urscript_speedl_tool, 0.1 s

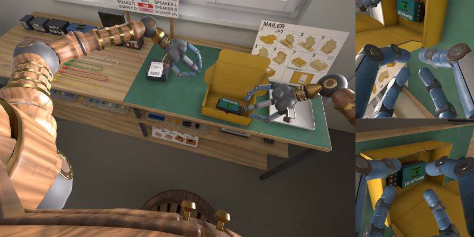R 337 651 458, -69 70 19, -30 -51 81, 60, tips 0 -44 181, 37 0 179, 0 36 179, -42 -17 180. L 86 599 640, 74 64 -21, -63 54 -56, 27, tips 0 23 178, 23 0 177, 0 -24 177, -23 0 177. Base. Camera 1537, 0 86 52, 100 0 0

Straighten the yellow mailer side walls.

speedl(in_tool([-0.046, -0.107, -0.177, -0.07, 0.00, 0.04]), a=5) # right
rq_move(210) # right
set_thumb([0.000, 0.045, -0.007]) # right
set_index([-0.025, 0.000, 0.000]) # right
set_middle([0.000, 0.000, 0.000]) # right
set_ring([0.035, 0.023, -0.003]) # right
speedl(in_tool([-0.015, -0.052, -0.010, -0.09, 0.11, 0.10]), a=5) # left
rq_move(226) # left
set_thumb([0.000, -0.010, 0.000]) # left
set_index([0.000, 0.000, 0.000]) # left
set_middle([0.000, 0.000, 0.000]) # left
set_ring([0.000, 0.000, 0.000]) # left
set_base([0.000, 0.000, 0.00])
